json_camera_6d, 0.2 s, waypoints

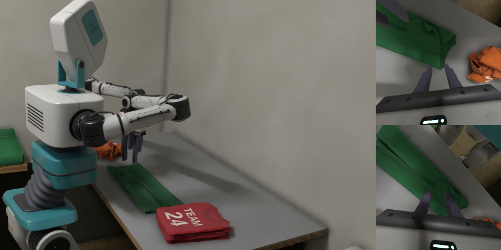R -256 150 1699, -6 96 27, -91 -17 39, 40. L -257 112 1871, -9 96 25, -87 -20 45, 41. Base. Camera 725, 8 -96 -27
{"right": {"position": [-0.256, 0.150, 1.699], "rotation": [-0.418, 0.223, -0.881, -0.906, -0.168, 0.388], "gripper": 0.040}, "left": {"position": [-0.257, 0.112, 1.871], "rotation": [-0.488, 0.180, -0.854, -0.869, -0.197, 0.455], "gripper": 0.041}, "base": [0.000, 0.000, 0.000]}

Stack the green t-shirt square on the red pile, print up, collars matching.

{"right": {"position": [-0.297, 0.146, 1.739], "rotation": [-0.621, 0.195, -0.759, -0.782, -0.213, 0.585], "gripper": 0.040}, "left": {"position": [-0.246, 0.114, 1.880], "rotation": [-0.671, 0.111, -0.733, -0.733, -0.243, 0.635], "gripper": 0.041}, "base": [0.000, 0.000, 0.000]}
